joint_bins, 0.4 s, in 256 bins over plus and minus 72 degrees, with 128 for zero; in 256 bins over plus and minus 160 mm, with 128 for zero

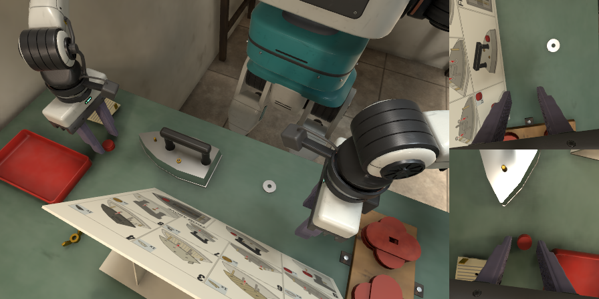R joints 101 48 -115 90 -82 73 -59, 503 -294 32, 0 1 -100, 99 14 0, 45. L joints 100 43 -98 103 -83 88 -23, 458 187 114, 0 -1 -100, -99 -14 0, 46. Torso joints 317. Base. Camera 666 118 580, -46 -24 -86, -52 85 4

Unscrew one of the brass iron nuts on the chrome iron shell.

135 135 131 149 126 134 116 32 128 128 128 128 128 128 128 91 128 128 128 128
